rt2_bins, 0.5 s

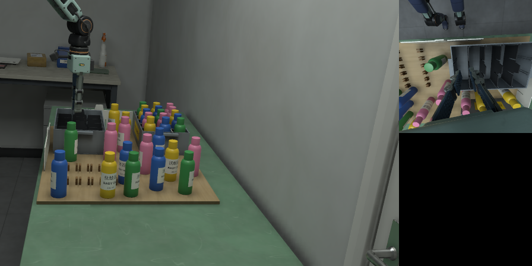R 412 171 180, 0 0 -100, -23 97 0, 24. Base. Camera 425 -1547 609, 24 93 -28, 97 -22 11

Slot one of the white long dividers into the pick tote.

0 109 111 133 128 127 200 211 128 128 128
